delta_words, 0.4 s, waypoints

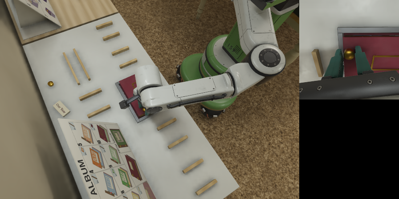R 27 723 302, 0 100 0, -65 0 76, 29. Base. Camera 773, 6 90 43, 100 -6 0

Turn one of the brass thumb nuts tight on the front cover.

R up 1 tipaway 1 ccw 40 B500500500
